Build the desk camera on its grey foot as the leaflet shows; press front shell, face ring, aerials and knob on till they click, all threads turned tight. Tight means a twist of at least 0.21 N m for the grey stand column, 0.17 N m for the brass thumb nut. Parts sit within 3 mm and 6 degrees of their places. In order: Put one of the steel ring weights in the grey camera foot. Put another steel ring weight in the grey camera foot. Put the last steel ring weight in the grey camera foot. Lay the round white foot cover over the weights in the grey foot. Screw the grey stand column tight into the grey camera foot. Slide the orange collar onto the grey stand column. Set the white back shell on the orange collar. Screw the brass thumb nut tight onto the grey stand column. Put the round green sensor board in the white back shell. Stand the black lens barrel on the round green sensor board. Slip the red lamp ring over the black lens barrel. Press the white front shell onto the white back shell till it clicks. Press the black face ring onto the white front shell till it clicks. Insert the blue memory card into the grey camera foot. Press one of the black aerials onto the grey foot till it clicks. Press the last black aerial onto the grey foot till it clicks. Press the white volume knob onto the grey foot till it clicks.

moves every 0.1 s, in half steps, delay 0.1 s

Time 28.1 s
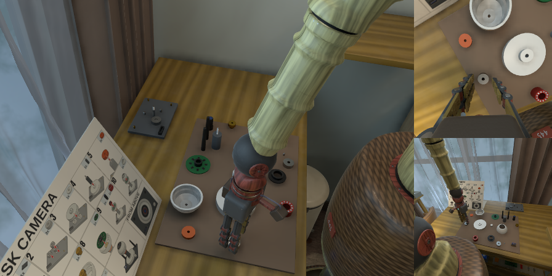C544 R535695371500600501557500582046e573528375

hold
hold
R501498504
R500498506
hold
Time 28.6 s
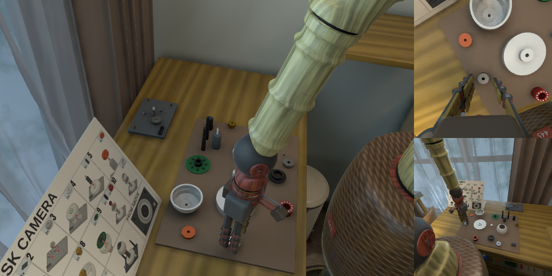C544 R534695372500600500557500582046e573528376

hold
hold
R502510501
R501522502
R501526502
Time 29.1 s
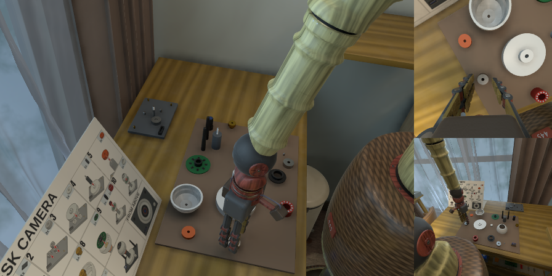C544 R534698372500600500557500582046e571530375

R499518502498498499500
R502508501
hold
hold
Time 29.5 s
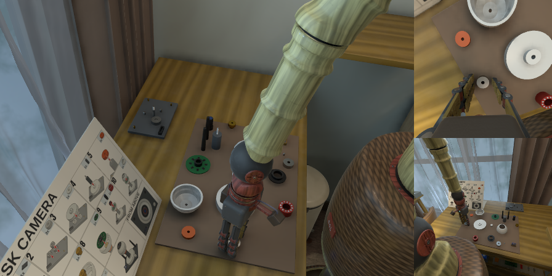C544 R534701372500600500556500583046e569532376

R501498502500500500472
R501498502
hold
hold
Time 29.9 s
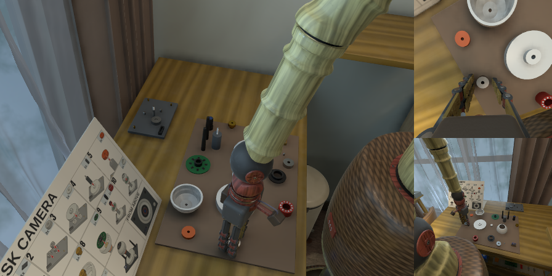C544 R534701372500600500556500583046e569532376

hold
hold
hold
hold
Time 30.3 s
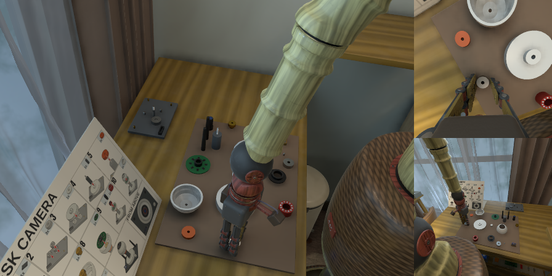C544 R534701372500600500556500583030e569532376

hold
hold
hold
hold
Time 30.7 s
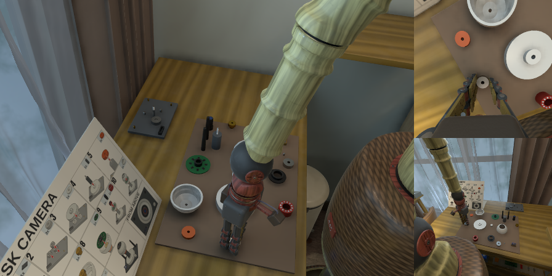C544 R534701372500600500556500583029e569532376

R501476502
R498456506
R488436521499498502500
R479430544500494500500
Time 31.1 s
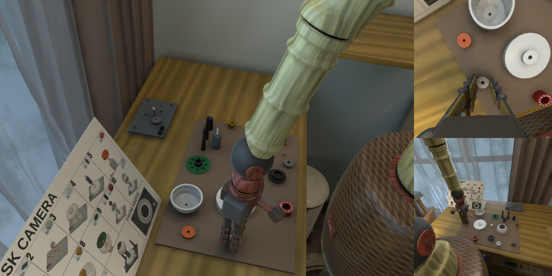C544 R534695373500600500556500583029e573527377

R461432570500492500500
R452444586501492498500
R446456593502492499500
R445464596502490499500
